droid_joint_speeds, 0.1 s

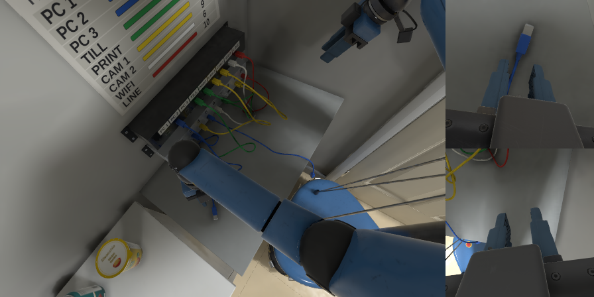R joints 20 -17 140 17 -99 -32, 385 -258 1042, 47 14 -87, 31 -95 1, 28. L joints -2 14 75 -8 -100 144, 478 233 849, -18 14 -97, 60 80 1, 28. Torso joints 789. Base. Camera 308 269 1464, 34 -29 -90, -81 -57 -13

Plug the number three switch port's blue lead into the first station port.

[0.00, -0.01, 0.02, 0.00, 0.00, 0.00, 0.70, 0.12, -0.18, 0.12, 0.08, 0.17, -0.14, 0.70, 0.000, 0.000, 0.000, 0.00]
